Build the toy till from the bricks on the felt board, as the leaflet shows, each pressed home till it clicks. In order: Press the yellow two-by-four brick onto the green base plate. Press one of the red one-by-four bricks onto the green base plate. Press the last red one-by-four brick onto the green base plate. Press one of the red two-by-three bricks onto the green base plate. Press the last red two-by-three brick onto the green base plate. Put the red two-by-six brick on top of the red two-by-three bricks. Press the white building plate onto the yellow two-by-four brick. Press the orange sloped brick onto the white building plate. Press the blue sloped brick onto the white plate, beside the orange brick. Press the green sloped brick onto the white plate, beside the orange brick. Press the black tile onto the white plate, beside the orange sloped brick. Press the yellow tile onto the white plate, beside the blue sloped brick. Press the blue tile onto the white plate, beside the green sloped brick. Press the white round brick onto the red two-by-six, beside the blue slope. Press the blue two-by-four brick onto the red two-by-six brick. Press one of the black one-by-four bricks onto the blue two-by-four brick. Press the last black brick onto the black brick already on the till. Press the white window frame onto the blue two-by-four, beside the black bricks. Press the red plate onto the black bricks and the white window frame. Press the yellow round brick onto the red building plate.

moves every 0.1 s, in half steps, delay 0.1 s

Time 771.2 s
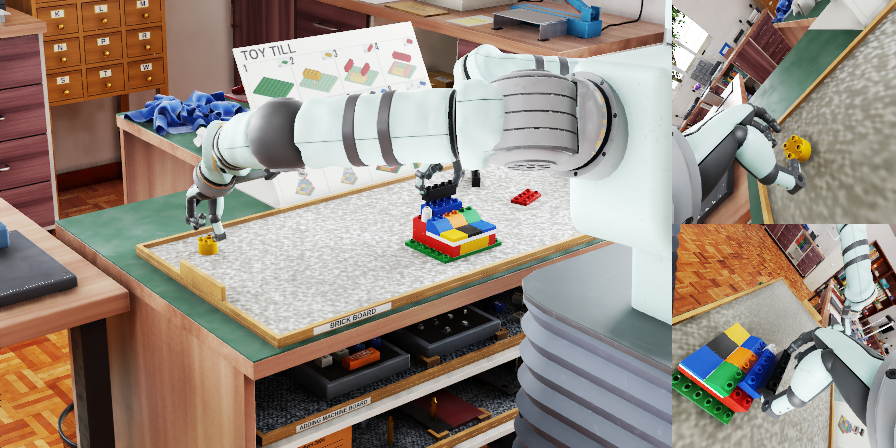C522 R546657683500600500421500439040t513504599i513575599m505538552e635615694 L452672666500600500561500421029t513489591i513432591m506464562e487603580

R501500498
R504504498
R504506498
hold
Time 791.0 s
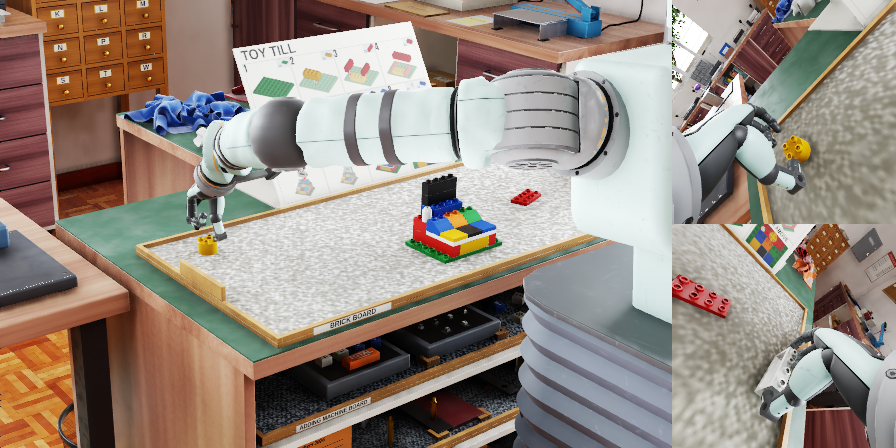C522 R623672739500600500455500589039t513504596i513577598m505536563e696603686 L452672666500600500561500421029t513489591i513432591m506464562e488603581

Rt500507502i501489502
R501492498i500490501m500500497
R501484498t500509499i500491499m500500497
R499472497
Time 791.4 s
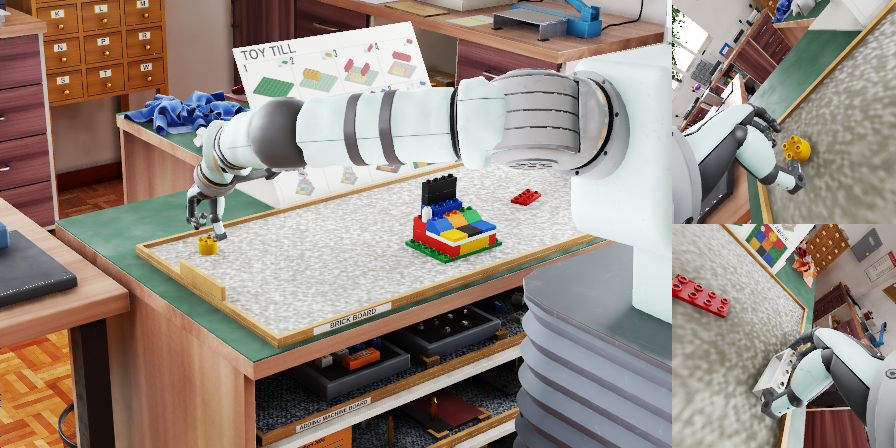C522 R623671739500600500455500589039t513504598i513576601m506536559e696602686 L452672666500600500561500421029t513489591i513432591m506464562e488603581

R497464493500498500500m500500497
R483462482500488500500t499506499
R462462467500474500500
R440462449500460500500i501489500m500500498
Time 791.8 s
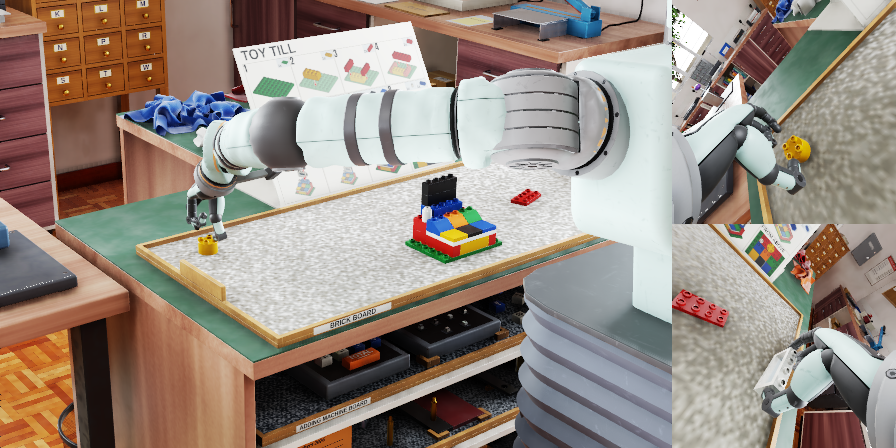C522 R620664737500600500449500586037t513507598i512578600m506536556e696598687 L452672666500600500561500421029t513489591i513432591m506464562e488603581

R423462434500448500500
R416462427500442500500
R414462426500440500500m500501498e460498523
R414462426499440502500
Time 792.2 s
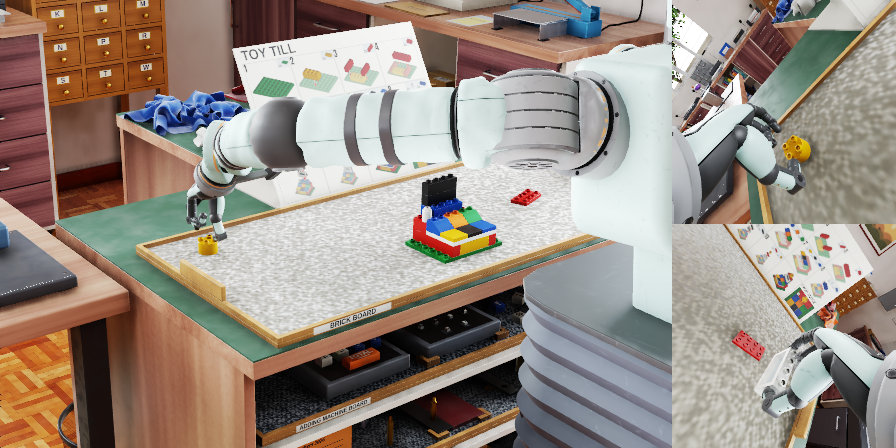C522 R605658725501600500423500564037t513507598i513578600m506536554e693598689 L452672666500600500561500421029t513489591i513432591m506464562e488603581

R414462426499440502500
R412460425499438502500
R412460425498440499500
R413462423498440499500
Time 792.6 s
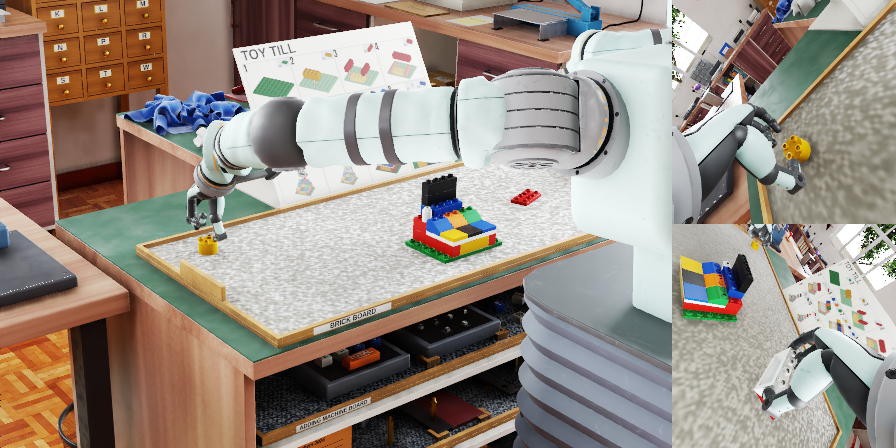C522 R584649707500600501401500517038t513507598i513578600m506537553e677599696 L452672666500600500561500421029t513489591i513432591m506464562e488603581

R413464423499440502500
R414476426499440502500
R416490427499440502500
R424496432499446502500
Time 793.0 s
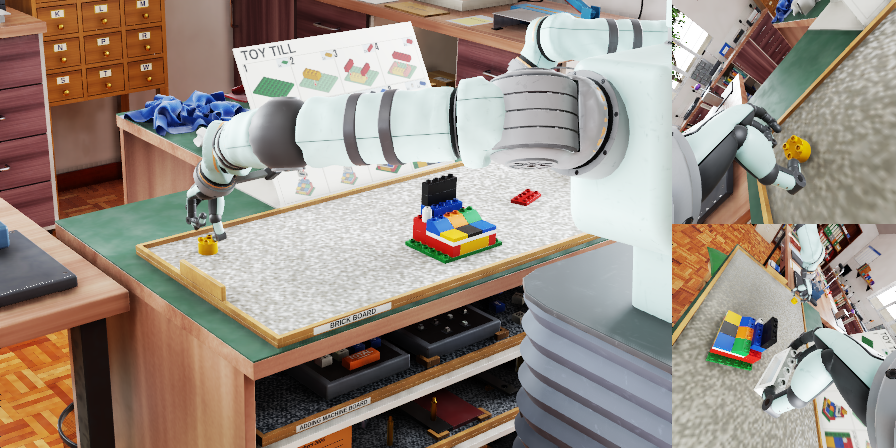C522 R566643693501600500403501476038t513507598i513578600m506537553e661601699 L452672666500600500561500421029t513489591i513432591m506464562e488603581

R435498441500454500500
R450496455502464501500
R468502468501476503500
R484528483499488502500
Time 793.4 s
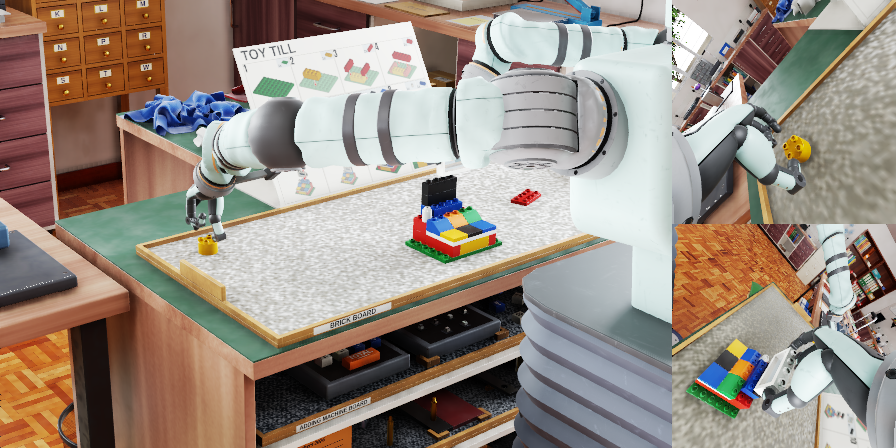C522 R551643680501600500418501443038t513507598i513578600m506537553e641604698 L452673666500600500561500421029t513489591i513432591m506464562e488603581

R499552494
R504546500
R504530500
R503514499
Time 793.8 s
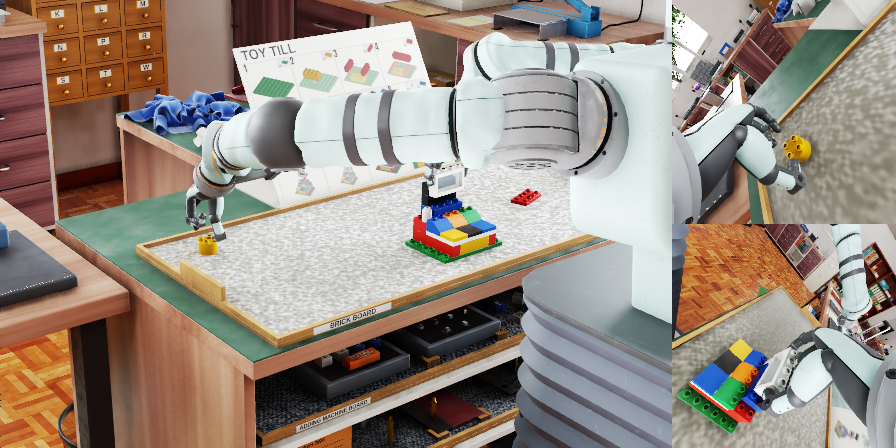C522 R549652678500600500421500439038t513507598i513578600m506537553e639610696 L452672666500600500561500421029t513489591i513432591m506464562e488603580

hold
hold
hold
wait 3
R503496502
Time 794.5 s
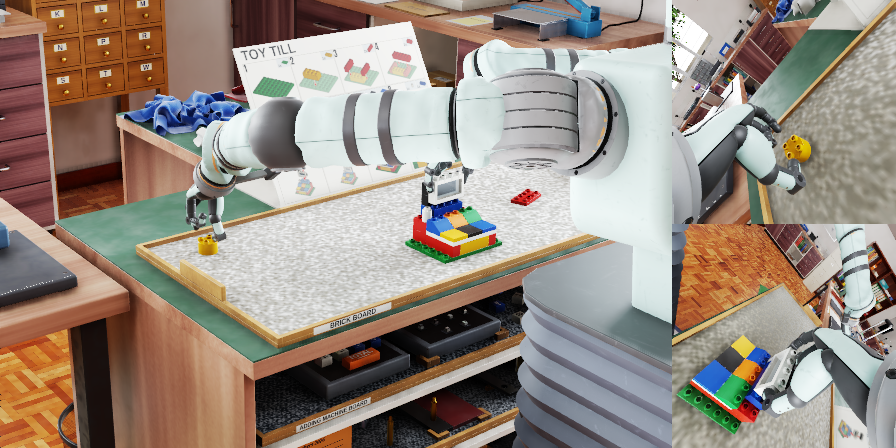C522 R549654678500600500421500439038t513507598i513578600m506537553e639611695 L452672666500600500561500421029t513489591i513432591m506464562e488603581

hold
R503498499
hold
hold
R503500502502500504500
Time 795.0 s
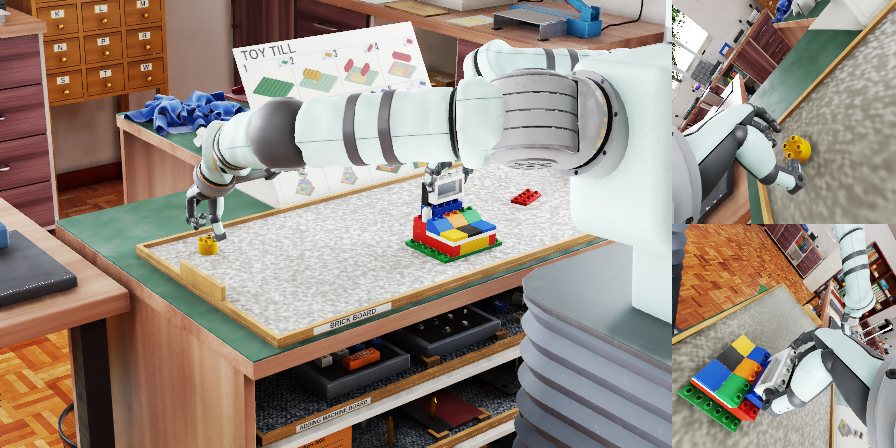C522 R549654678500600500421500439038t513507598i513578600m506537553e639611696 L452672666500600500561500421029t513489591i513432591m506464562e488603581

R504504505506500506500
R503504502504500505500
R503502499
R501504498
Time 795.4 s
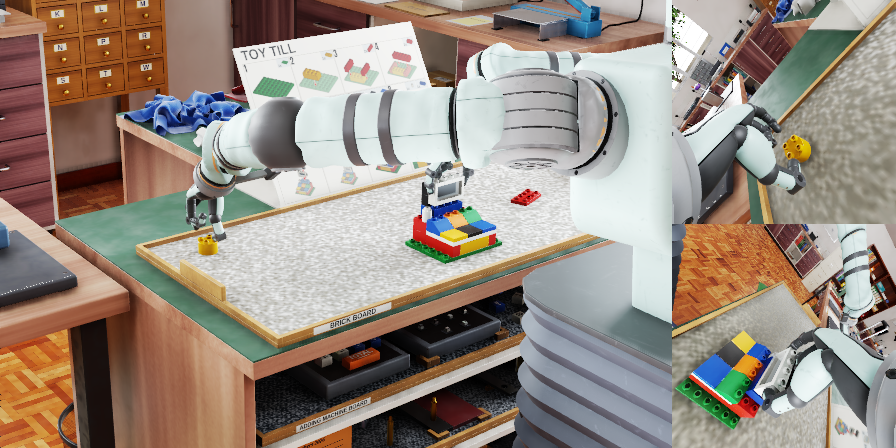C522 R549655679497600502421499439038t513507598i513578600m506537553e640613695 L452672666500600500561500421029t513489591i513432591m506464562e488603580

R501504498
R503502499
hold
hold
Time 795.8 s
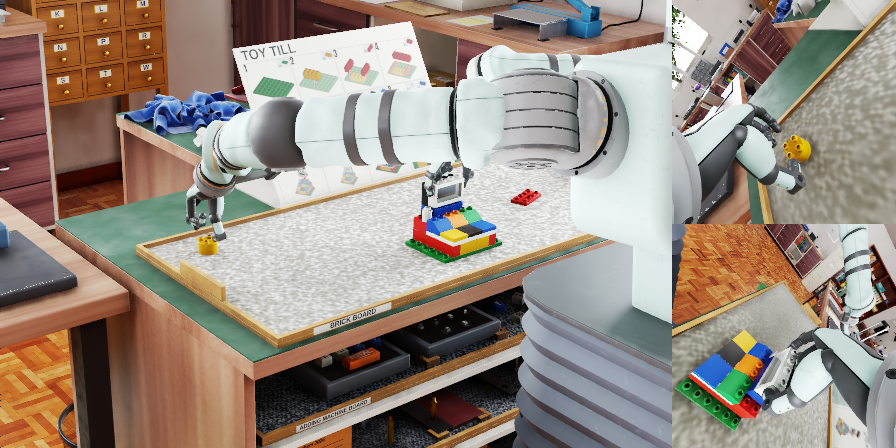C522 R549656679497600502421499439038t513507598i513578600m506537553e640613695 L452672666500600500561500421029t513489591i513432591m506464562e488603581

R500502500501500498500t499508499i501485499
R500502500500500496500t499515498i502477497m500500501
R501506498t500521496i503472495
R503512499i503472495
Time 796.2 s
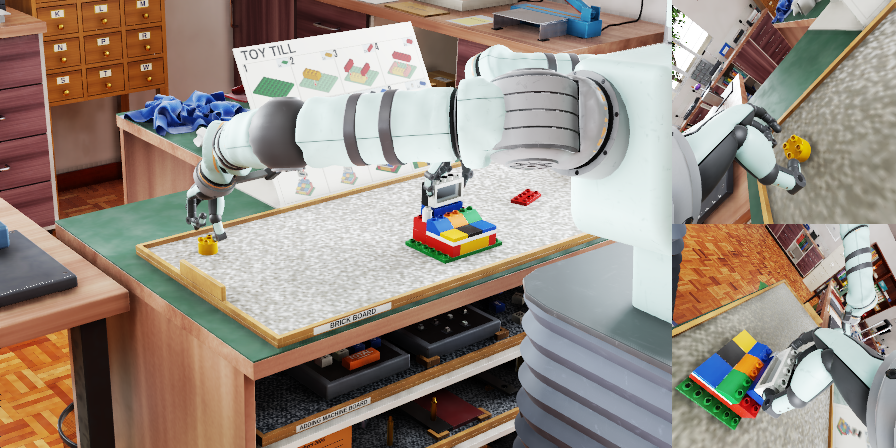C522 R549656679499600502421500439037t513507598i513576600m506537553e639613695 L452672666500600500561500421029t513489591i513432591m506464562e488603581

R503516499
R503518499m500500499
hold
Rt502522495i502473496
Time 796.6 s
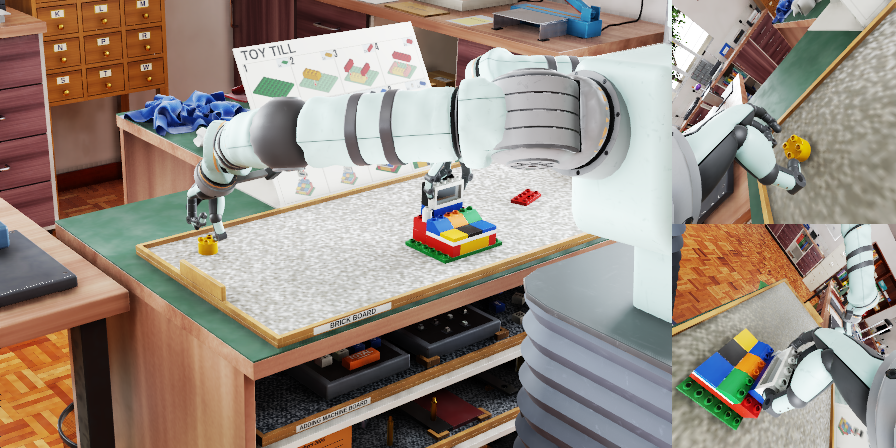C522 R549657679498600502421500439037t513507598i513577600m506537553e639613695 L452672665500600500561500421029t513489591i513432591m506464562e488603581

R501508498
R501502498
hold
hold
hold
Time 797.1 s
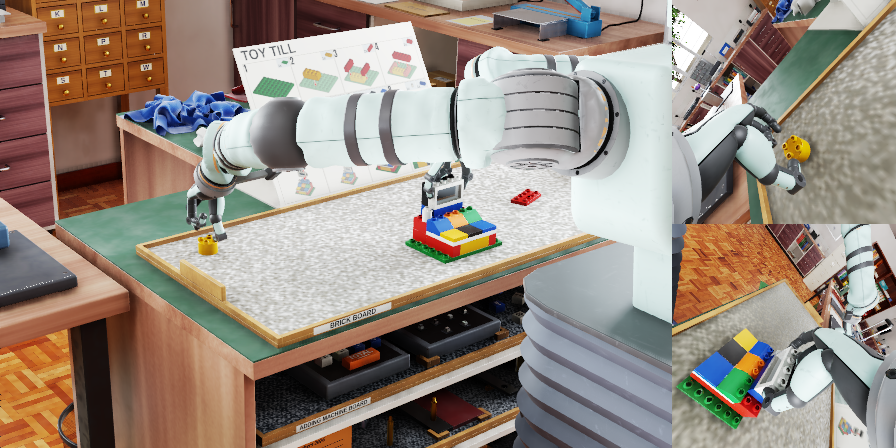C522 R549657679499600502421500439037t514508599i513577600m506537553e639613695 L452673666500600500561500421029t513489591i513432591m506464562e488603581

R501500498t500511498i500486499
R501498498t500499500i500499500
R501498498t500499501i500500501
Rt500498502i500500503
R503496499t501499503i501499504
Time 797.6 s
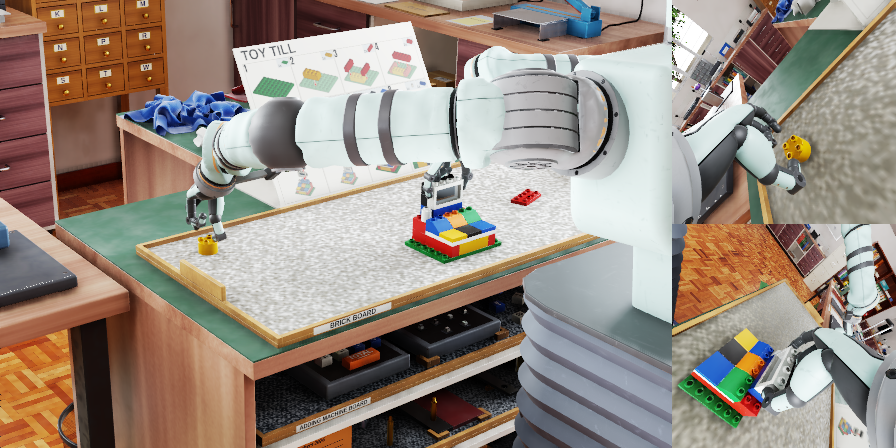C522 R549657679499600502421501439039t514506599i513580600m506537553e639613695 L452673666500600500561500421029t513489591i513432591m506464562e488603581

Rt500499504i501501504
R504492498t500492505i500504503m500499504
R504490498t500488502i500505501m500499506
R503486499i499506499m500499507
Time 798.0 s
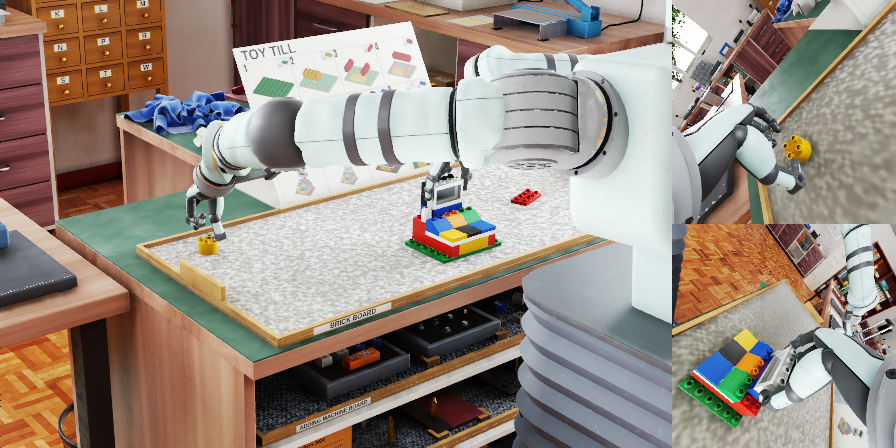C522 R549656679499600502421501439044t514503604i514583605m506537553e639613695 L452672666500600500561500421029t513489591i513432591m506464562e488603580

R503482499t499493498m500500505
R503478499m500500504
R501476498
R501484498
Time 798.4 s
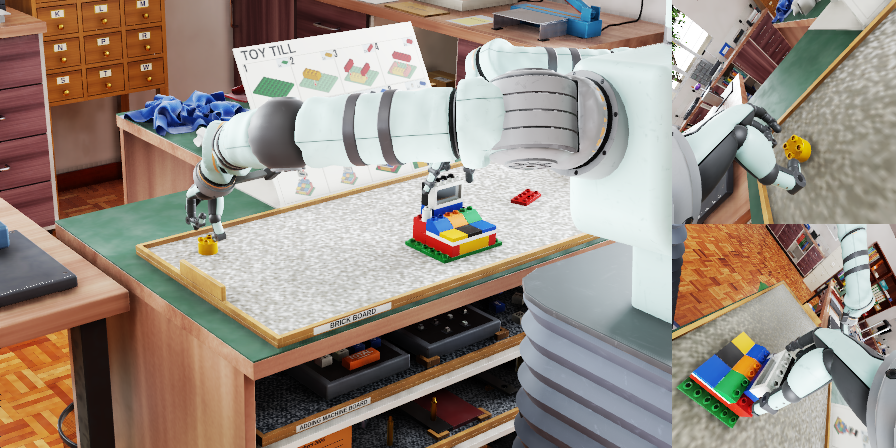C522 R549653679499600503421501439057t513492604i513588604m506536561e639611696 L452672666500600500561500421029t513489591i513432591m506464562e488603580

Rt500499500
hold
hold
R503480499t500508500i500495502
R504464500t500512496i500490498
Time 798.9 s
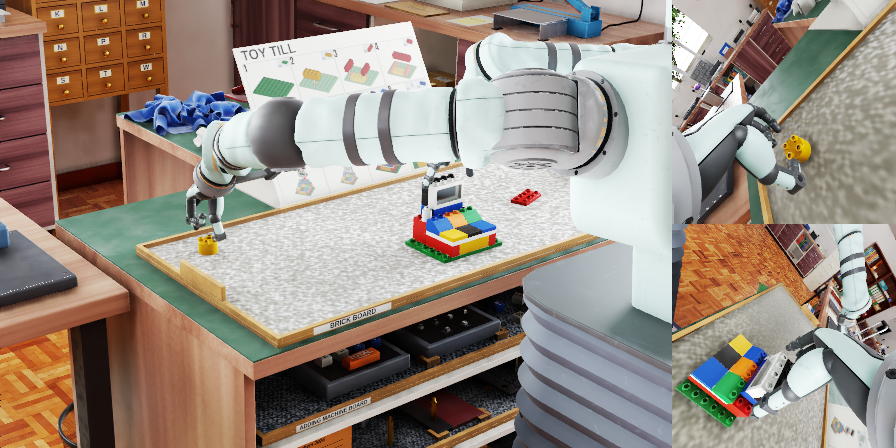C522 R549651679499600502421501439059t513491604i513588604m506536562e639609696 L452672666500600500561500421029t513489591i513432591m506464562e488603581

R517472515500498500500t500514490i500489495
R531488533500494500500t500512487i500489488
R547498553500490500500t500511490i500490488
R561498568500488500500t501511495i501490492
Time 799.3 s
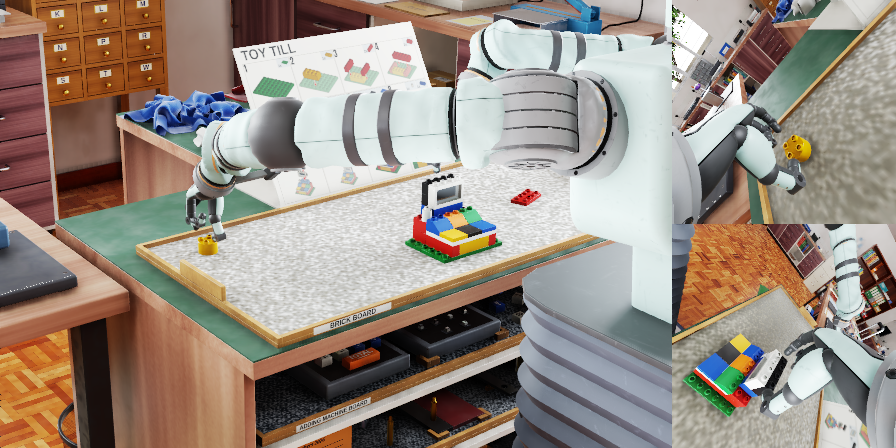C522 R554647685499600502423501436034t513508594i513573597m506536562e644607698 L452672666500600500561500421029t513489591i513432591m506464562e488603581

R567498574498486499500t501510498i501490497
R566502576498486499500t501505499i501490499
R566522576498486499500i500495500
R566542576498486499500i501496500
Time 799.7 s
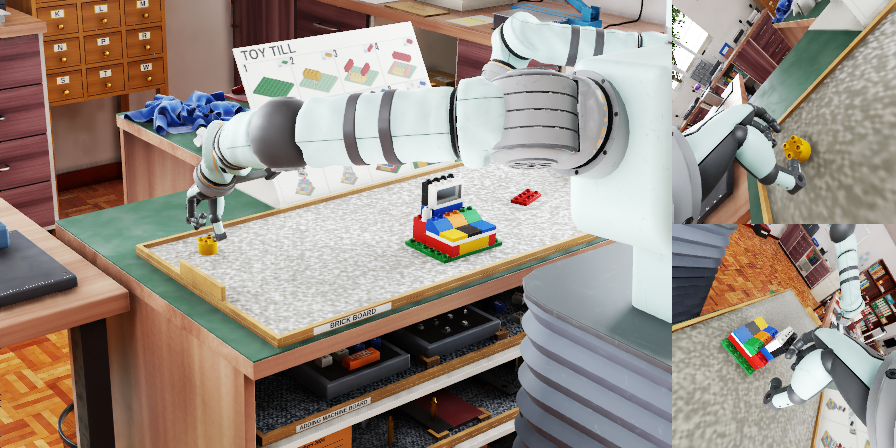C522 R568648702499600501430500429018t514518591i514560591m506536562e653607698 L452672666500600500561500421029t513489591i513432591m506464562e488603580

R568550577501486498500i500498500
R566552576501486498500t500502500i500498500
R561552568501486498500
R553552559501488498500t500503500i501496499
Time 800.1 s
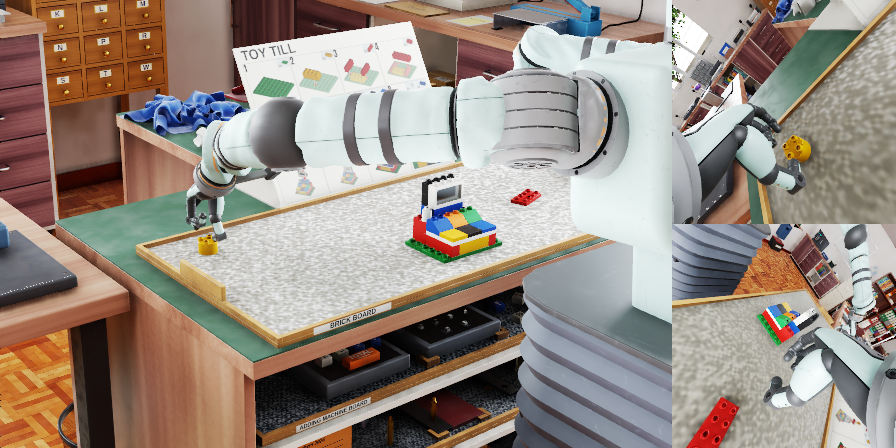C522 R581658717499600500437499422016t514518590i514558591m506536562e654611697 L452672666500600500561500421029t513489591i513432591m506464562e488603580

R539552543501492498500t500501500i500499500
R527548528501494498500t500502499i500498499
R515536514t500501500i500502500
R503522502
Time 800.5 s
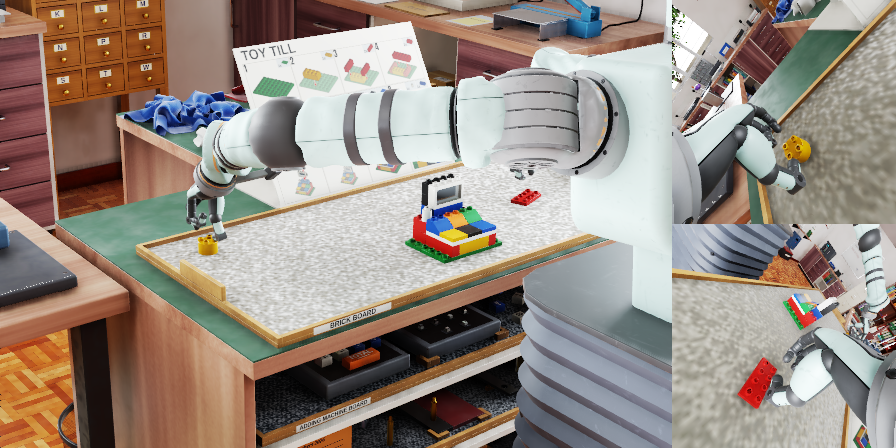C522 R590670727499600499443499418012t514521590i514556591m506536562e650614696 L452672666500600500561500421029t513489591i513432591m506464562e488603580

R499516497
R499514497
R501508498
R502500497
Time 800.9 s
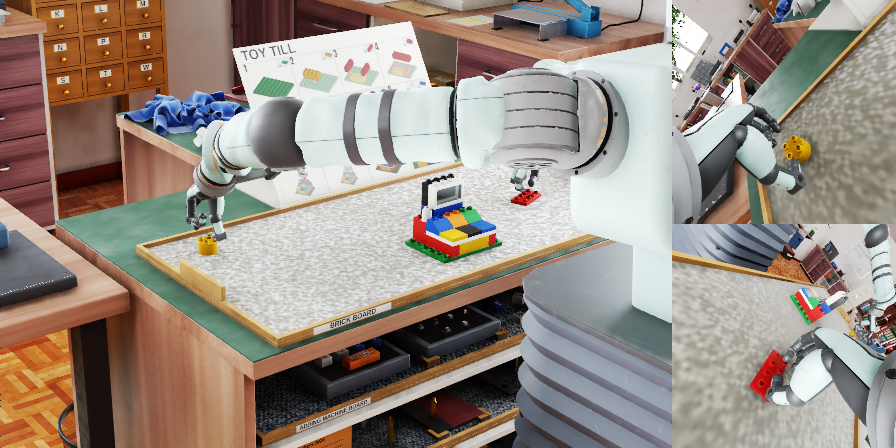C522 R590675728499600500443499418012t514521590i515557591m506536562e647617695 L452672666500600500561500421029t513489591i513432591m506464562e488603580

hold
hold
hold
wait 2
R500496496
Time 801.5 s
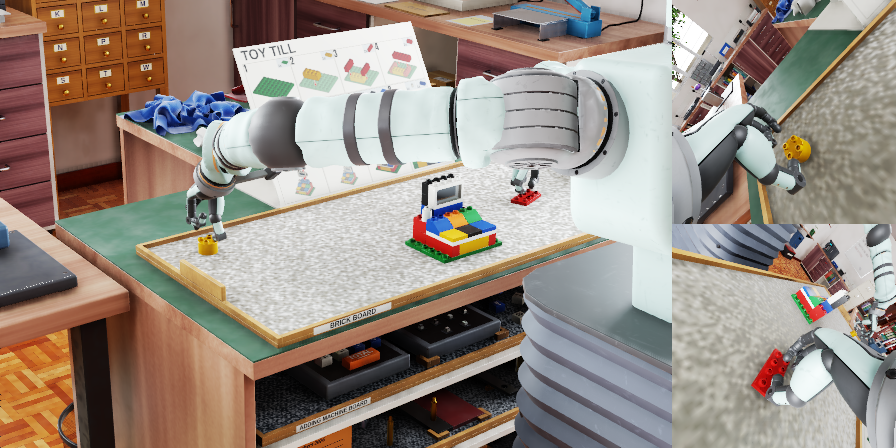C522 R590675728499600500443500418012t514521590i515557591m506536562e647617695 L452672666500600500561500421029t513489591i513432591m506464562e488603580

hold
hold
hold
R502504497501500498500
R503510499
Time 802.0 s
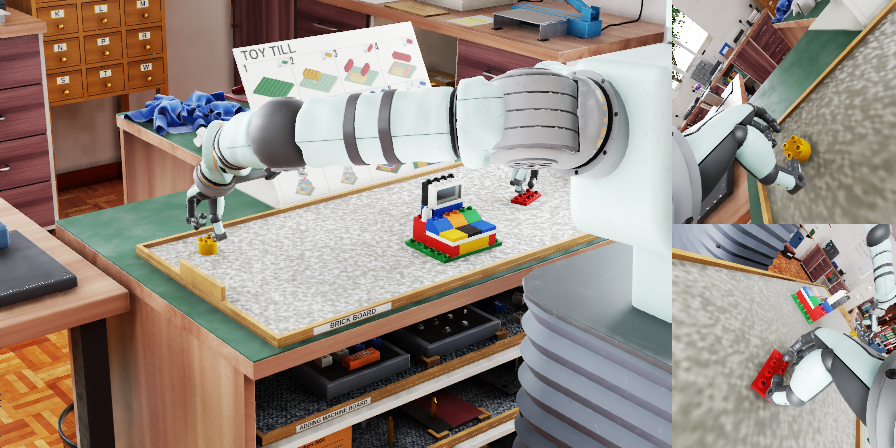C522 R590675728499600500443500418012t514521590i515557591m506536562e647617695 L452672666500600500561500421029t513489591i513432591m506464562e488603580

R503510499
R502506497
hold
hold
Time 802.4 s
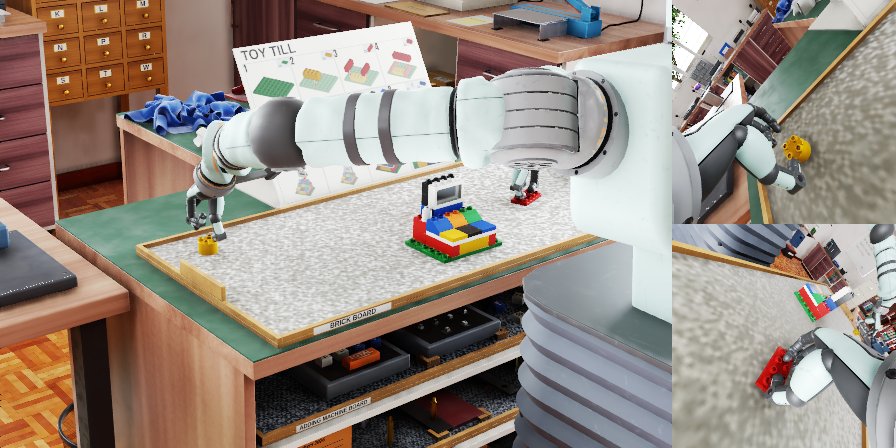C522 R590678728500600500443500418012t514522590i515557591m506536562e646618694 L452672666500600500561500421029t513489591i513432591m506464562e488603580

Rt500502501i500498501
Rt500505501i500496501
Ri500496500
Rt500503500i500495500
Rt500498500i501495500
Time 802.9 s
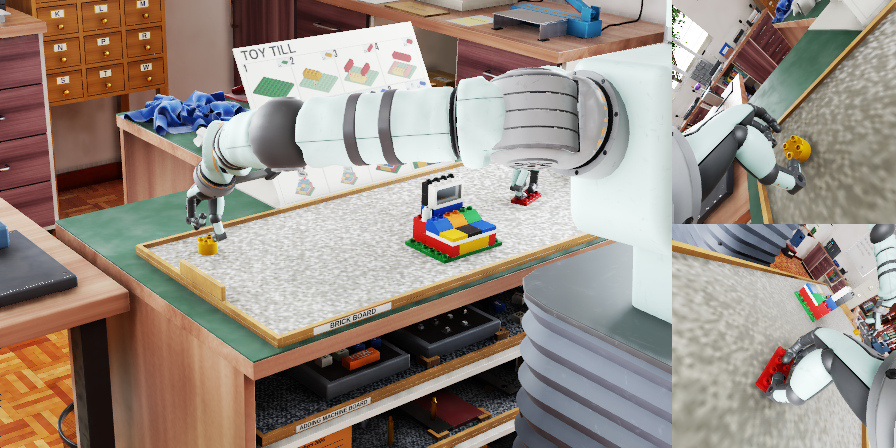C522 R590678728500600500443501418007t514525591i515554592m506536562e646618694 L452672666500600500561500421029t513489591i513432591m506464562e488603581

Rt500498499i500499499
Rt500501498i501498498m500500499
Rt500503498i500498498m500500497
Rt500504499i500497499
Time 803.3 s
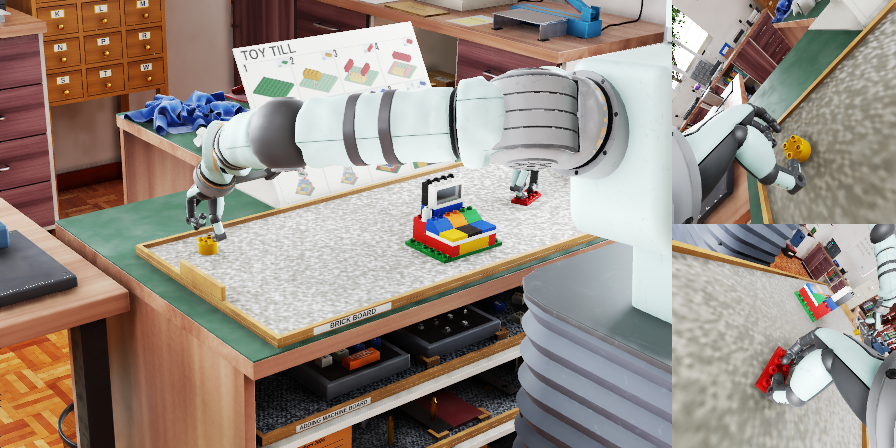C522 R590678728500600500443501418008t514523590i515552591m506536562e646618694 L452673666500600500561500421029t513489591i513432591m506464562e488603581

Rm500500497
R501498498m500500497
Rt501503499i501496499
Rm500500497
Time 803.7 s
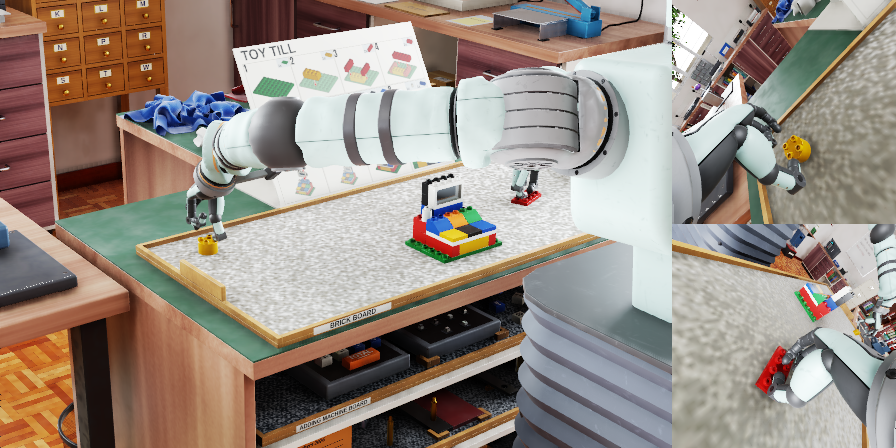C522 R590678728500600500443500418006t514525590i515552591m506536557e646618694 L452672666500600500561500421029t513489591i513432591m506464562e488603580

hold
hold
R502492497
R502486497m500501499
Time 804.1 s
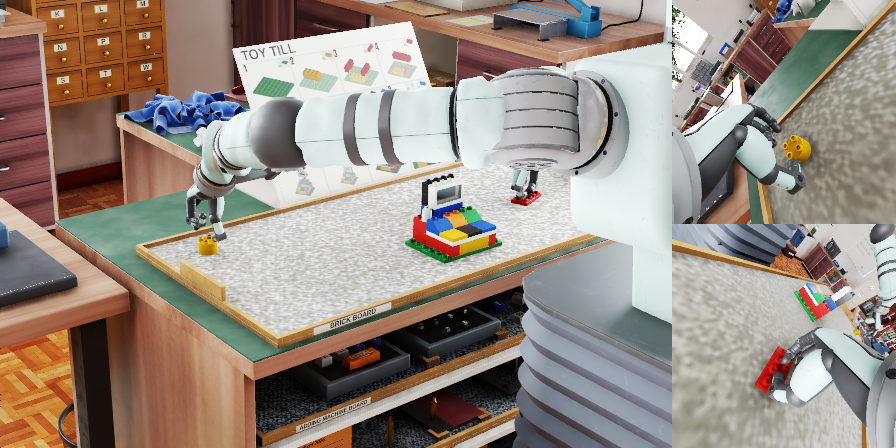C522 R590678728500600500443500418006t514525590i515551591m506536555e646618695 L452673666500600500561500421029t513489591i513432591m506464562e488603581

R502474497
R500462496t500504498
R486452480500504500500
R471446463500506500500t500503499i500497499e518480509
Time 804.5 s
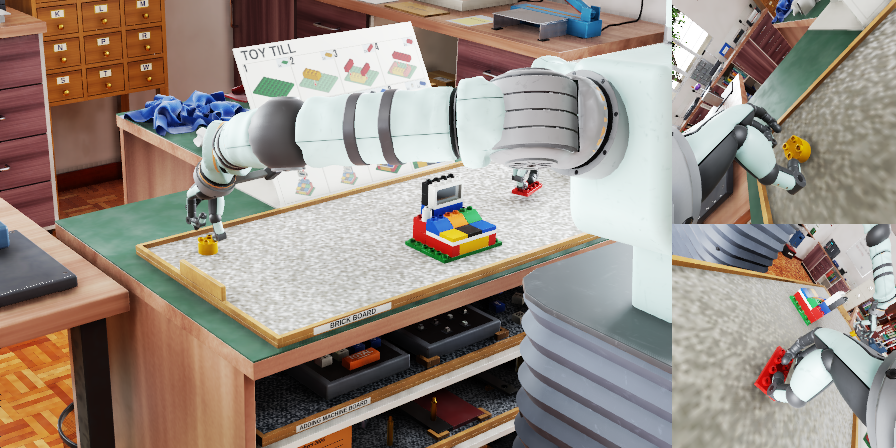C522 R590672728500600501443501418007t514525590i515551591m506537554e648616695 L452672666500600500561500421029t513489591i513432591m506464562e488603580

R454444446499510502500m500500501e514480508
R439444432499514502500m500500502e506484506
R434444424498514499500
R433446421498514499500t501504498i501496498
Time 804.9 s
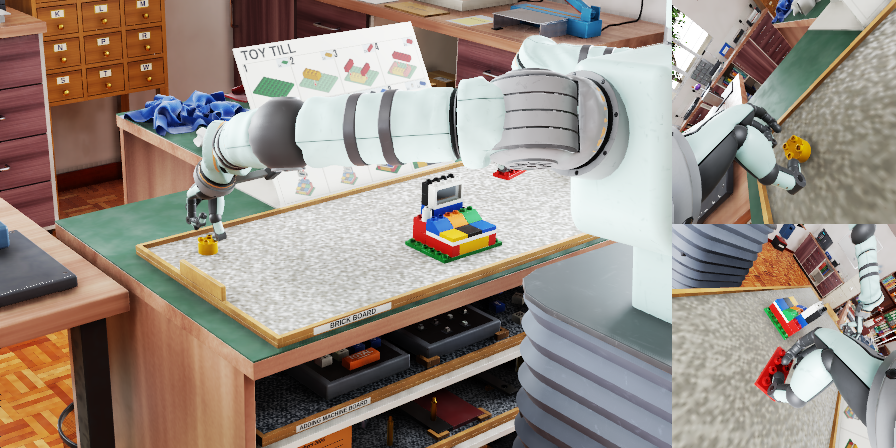C522 R578660715500600501436501423007t514525591i515551592m506537556e653612697 L452672666500600500561500421029t513489591i513432591m506464562e487603580

R429444421499514502500m500500499
R429448421499514502500
R430468422499514502500
R434488424499514502500m500500499
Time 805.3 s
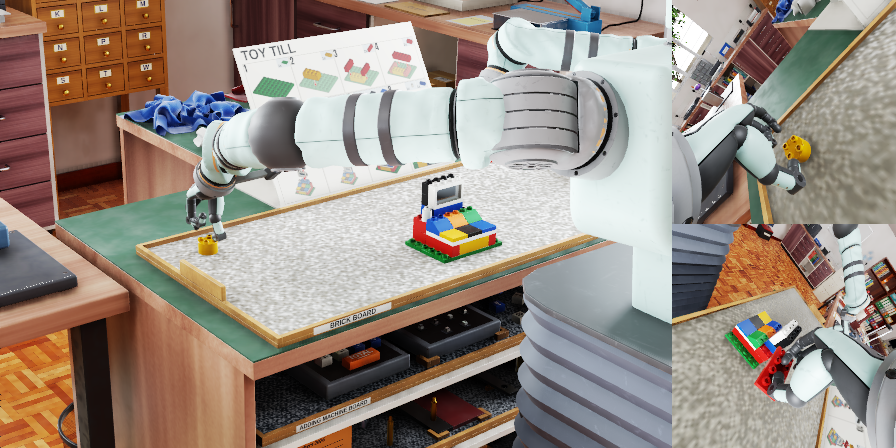C522 R562650698501600501428501430006t514525590i515551592m506537555e648608698 L452672666500600500561500421029t513489591i513432591m506464562e487603580

R438496429499514502500
R447498437499512502500
R461496453499508502500
R475496468499506502500t500504499
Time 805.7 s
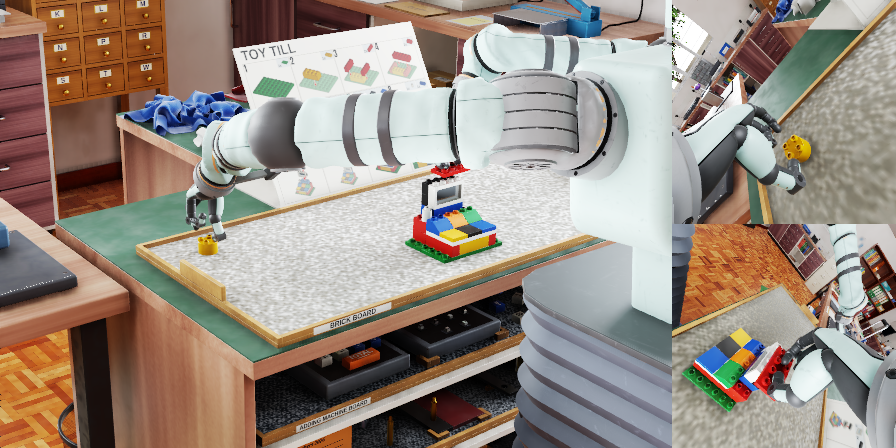C522 R549649684501600500422501438006t515525590i515551592m506537554e639608696 L452673666500600500561500421029t513489591i513432591m506464562e487603580

R489502484t500503499i500497499m500500501
R499506494
R503504499502500501500m500500502
hold
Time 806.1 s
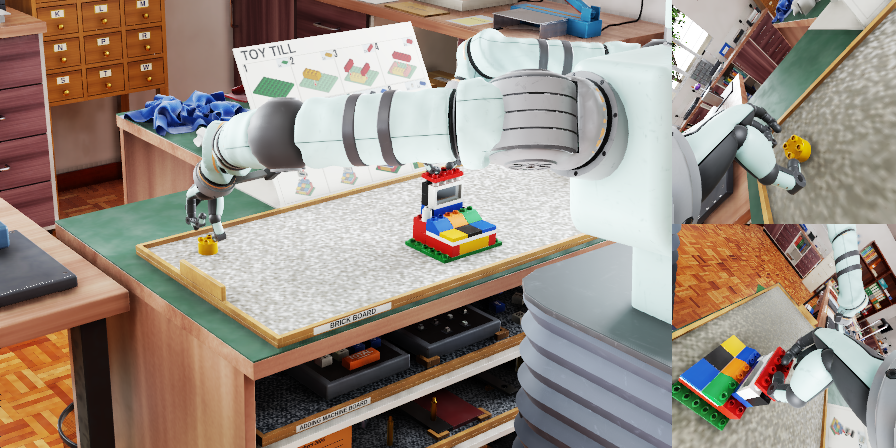C522 R546650681500600500421500439006t514525591i515551592m506537556e636609696 L452672666500600500561500421029t513489591i513432591m506464562e487603580

R503498499
hold
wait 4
R504498500
hold
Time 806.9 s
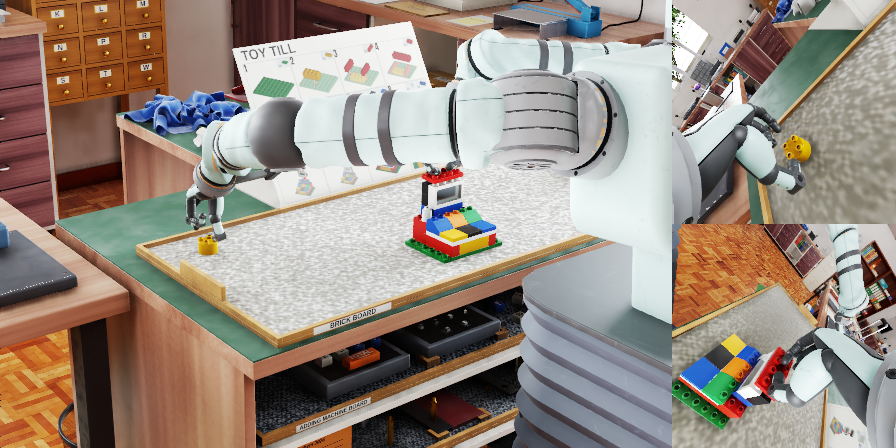C522 R547651681500600500421500439006t514525591i515551592m506537556e636609696 L452672666500600500561500421029t513489591i513432591m506464562e487603580

hold
hold
R502496501497500498500
R502496501493498496500
R503498499495498497500
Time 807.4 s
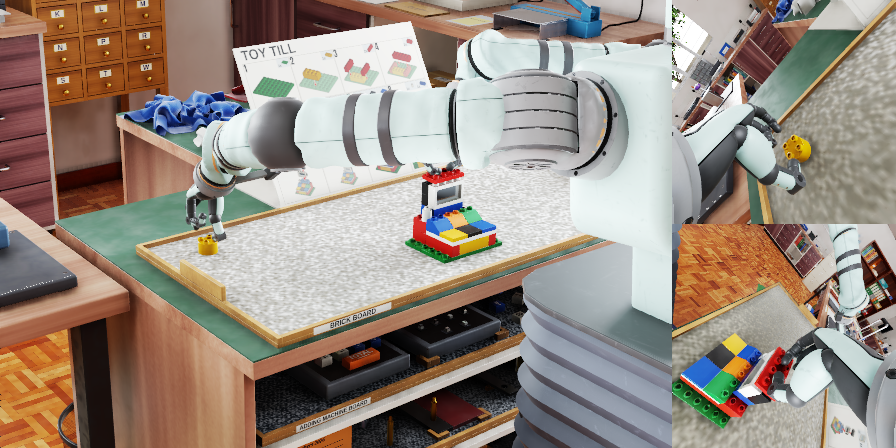C522 R547651681501600499421500439006t514525591i515551592m506537556e636609696 L452672666500600500561500421029t513489591i513432591m506464562e487603580

R503500499
R503502499
R503502499
R503500499
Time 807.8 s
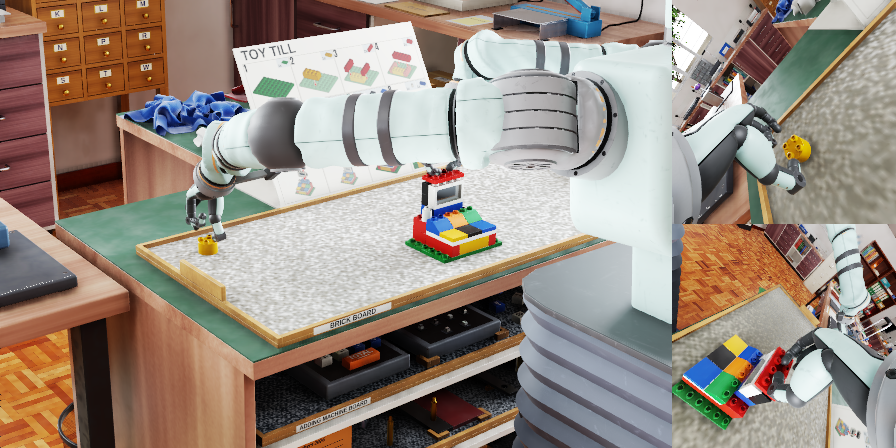C522 R547651681502600497421500439006t514525591i515551592m506537556e635610695 L452673666500600500561500421029t513489591i513432591m506464562e487603580

R503500499
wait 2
R503498499m500500501
R503496499t500501499i500501499m500499503
Rt500498500i500504500m500500505
Ri499505500m500500505
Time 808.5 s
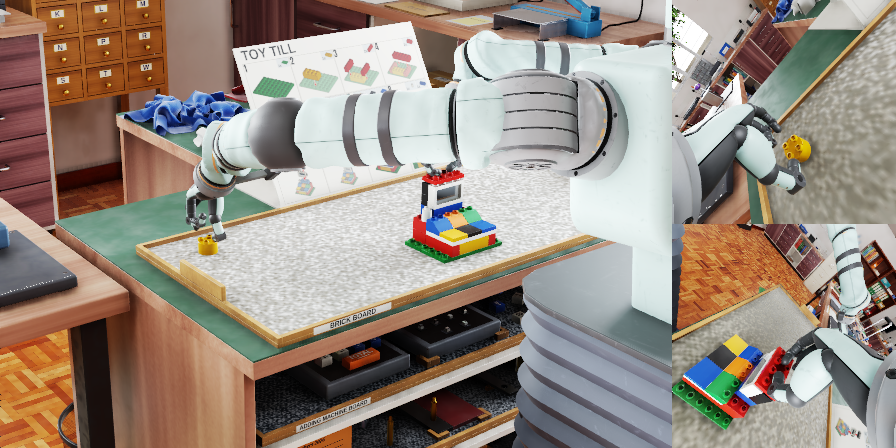C522 R547651681502600497421500439006t514525590i515552592m506536558e635610695 L452673666500600500561500421029t513489591i513432591m506464562e487603580

R501494498
R501492498
R503488499
R501486498499500502500
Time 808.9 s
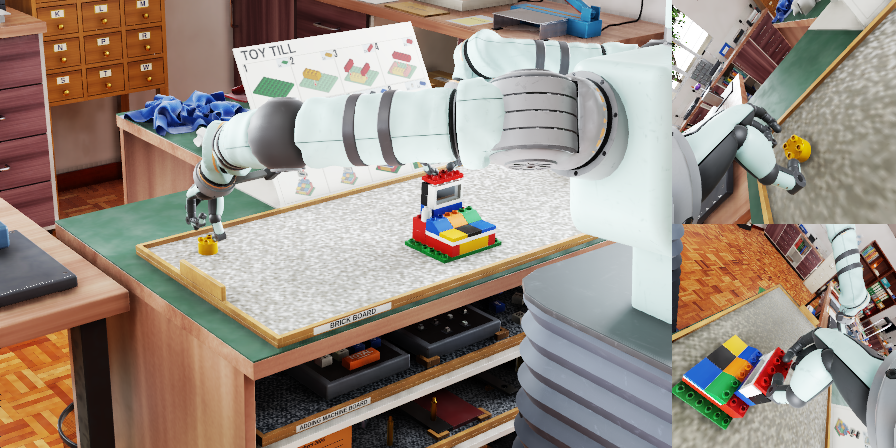C522 R547651681502600497421500438011t514523591i514556592m506537562e635609695 L452672666500600500561500421029t513489591i513432591m506464562e487603580

R490488489499500509500
R484494481498500515500
R490504487498500511500
R497510493
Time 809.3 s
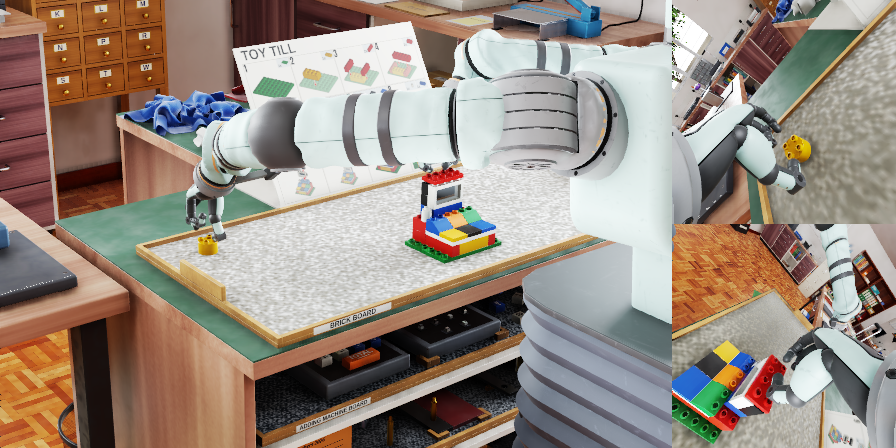C522 R544650679495600496421494438011t514523591i514557592m506537562e635611695 L452672666500600500561500421029t513489591i513432591m506464562e487603580

R501516498
R503520499
R503524499
R503528499t500499501
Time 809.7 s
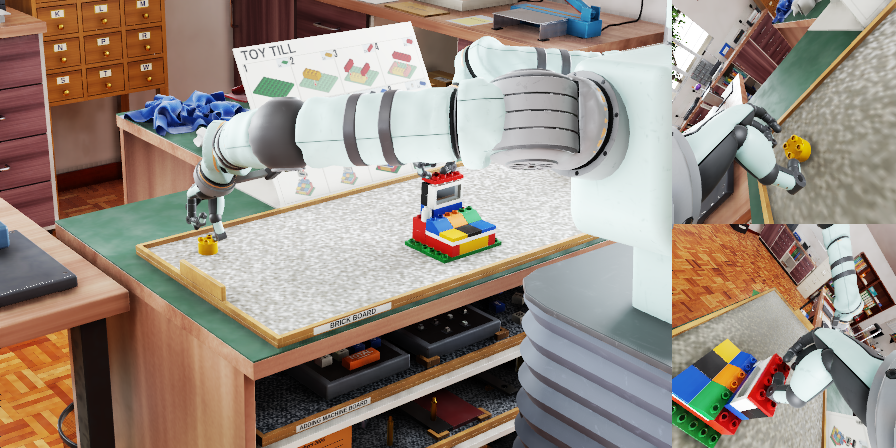C522 R544652679495600496421494439010t514524589i514556592m506537562e635613694 L452672666500600500561500421029t513489591i513432591m506464562e487603580

R500526500t500498502
R500520500t501497503
R500500500
R500480500t501496504e503486507
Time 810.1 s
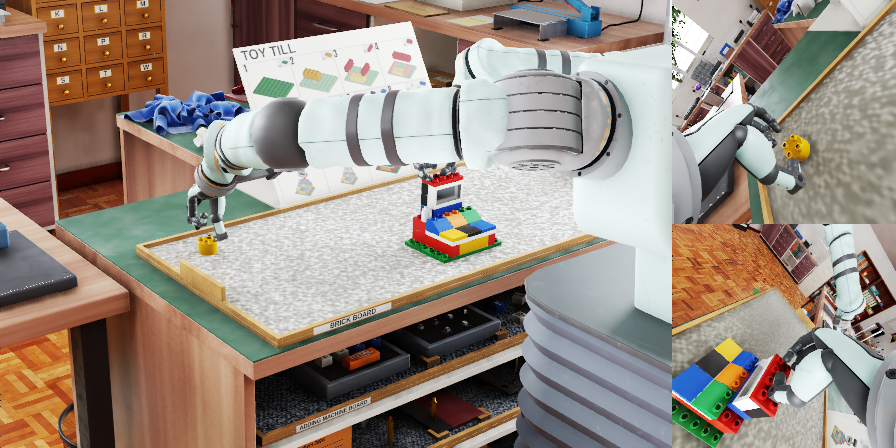C522 R544652678496600497421495439009t513524589i514556592m506537562e635613694 L452672665500600500561500421029t513489591i513432591m506464562e488603581

R502478501
Rt500499501
R505490496t500501499
R505494496
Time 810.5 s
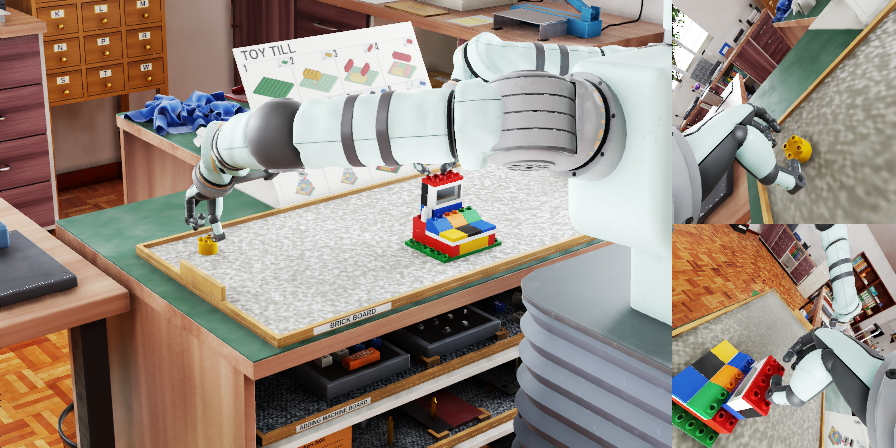C522 R544650679495600496421494439013t514521592i514556592m506537562e635611695 L452672666500600500561500421029t513489591i513432591m506464562e487603580

Rt500499499i500503500 L504500498t500498500i500503500
R500492500t499492499i499508500 L506512499502502501500t500495500i500505500
R504488500500502500500t498490501i499511500 L507520500i500505500
R522490506500508500500t498492500 L507518497t500496500i500505500
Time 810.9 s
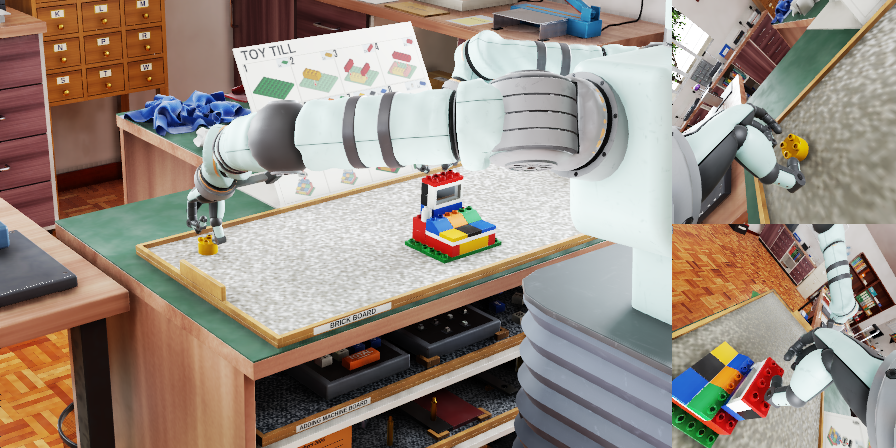C522 R544649679495600496421493439019t514517591i514562592m506537562e635610695 L452674666500600501560501420025t513487591i513435591m506464562e487604580

R543494514500518500500 L505510496t501497500i501505500
R567496525501526498500t500498499 L504502498i501505500
R583498532501532498500 Li501505500
R588500536501536498500 Lt500498500i500502500
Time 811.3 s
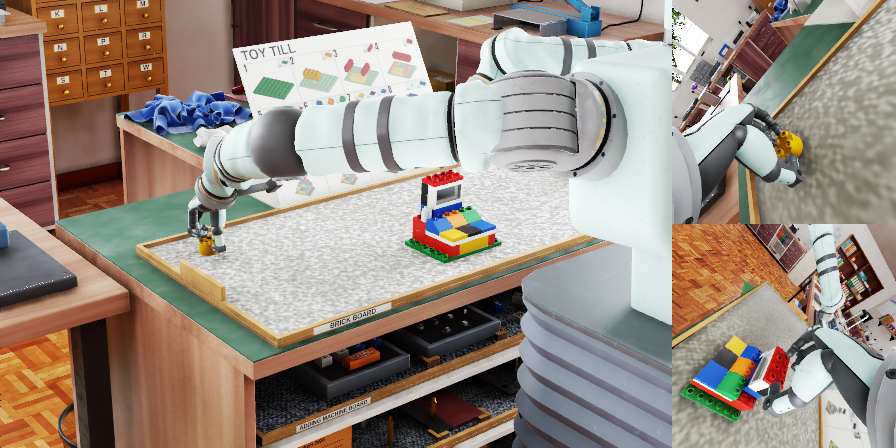C522 R554648683495600497413494452028t513512591i513568592m506537562e646609698 L452677665500600501560501420018t514483591i514441591m506464562e488606580

R590504537500538496500 Lt500500499
R590510537500538496500 Lt500497499i500503499m500500498
R591514535499538497500 Lt500496499i501505498m500500497
R591516535499538497500
